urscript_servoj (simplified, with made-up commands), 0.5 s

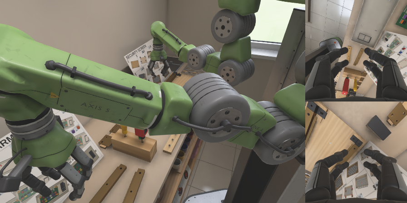R joints 63 -17 97 29 53 -138 -14, 276 -575 166, 0 0 -100, 100 7 0, 38, tips 18 -27 146, 18 27 146, -18 27 146, -18 -27 146. L joints 1 41 69 8 108 162 -91, 625 203 334, 0 0 -100, 95 -30 0, 39, tips 18 27 147, 18 -27 147, -18 -27 147, -18 27 147. Torso joints 787. Base. Camera 484 453 676, -13 -82 -56, -98 18 -3
right: servoj([1.0951, -0.3009, 1.6852, 0.5051, 0.9186, -2.4137, -0.2479])
right: rq_move(179)
right: set_thumb([0.018, -0.027, 0.146])
right: set_index([0.018, 0.027, 0.146])
right: set_middle([-0.018, 0.027, 0.146])
right: set_ring([-0.018, -0.027, 0.146])
left: servoj([0.0124, 0.7084, 1.2056, 0.1420, 1.8792, 2.8296, -1.5832])
left: rq_move(177)
left: set_thumb([0.018, 0.027, 0.147])
left: set_index([0.018, -0.027, 0.147])
left: set_middle([-0.018, -0.027, 0.147])
left: set_ring([-0.018, 0.027, 0.147])
set_torso([0.787])
set_base([0.000, 0.000, 0.0000])

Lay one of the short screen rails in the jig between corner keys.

right: servoj([0.8804, -0.2006, 1.6780, 0.4517, 0.9837, -2.5001, -0.3513])
left: servoj([0.0099, 0.7100, 1.2061, 0.1388, 1.8743, 2.8282, -1.5820])
left: rq_move(176)
left: set_index([0.018, -0.028, 0.147])
left: set_middle([-0.018, -0.028, 0.147])
left: set_ring([-0.018, 0.028, 0.147])
set_base([0.000, 0.000, -0.0001])
